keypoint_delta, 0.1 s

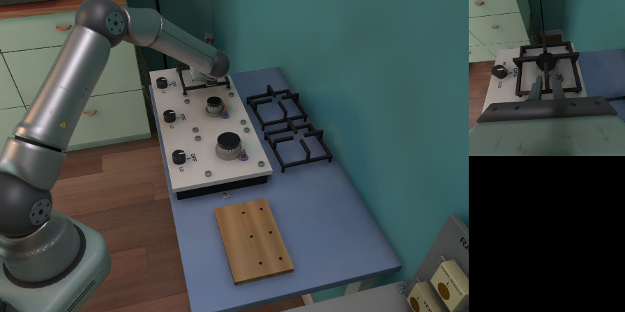R -95 731 1144, -19 62 76, 97 0 25, 18. Base. Camera 854, 0 69 72, 100 0 0

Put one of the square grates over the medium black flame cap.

R500501499496499500504499503 B500500500
